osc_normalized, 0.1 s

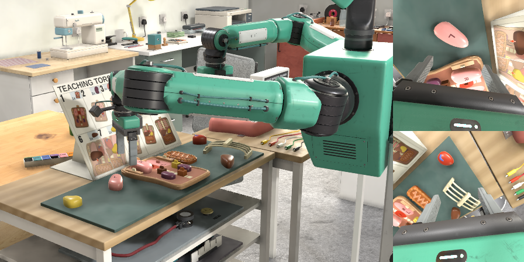R 544 -155 945, 0 0 -100, -57 -82 0, 75. L 626 240 867, 0 0 -100, 80 -60 0, 98. Camera -296 1529 1411, 46 -84 -29, -88 -47 0

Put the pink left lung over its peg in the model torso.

[0.086, -0.014, -0.120, 0.004, 0.000, -0.207, -0.17, 0.011, 0.088, -0.045, -0.001, 0.001, -0.135, -0.78]
